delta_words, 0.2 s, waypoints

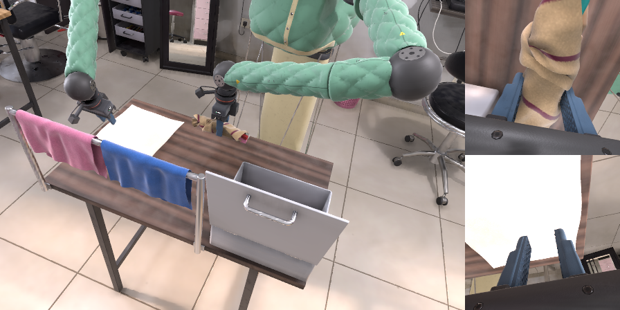R -373 790 961, 15 90 40, -94 1 35, 30. L 37 745 904, 0 100 0, 35 0 94, 42. Camera 1653, 7 69 72, 100 -10 0

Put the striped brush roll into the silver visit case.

R right 0 L right 20 up 5 near 23 tipaway 0 close 6
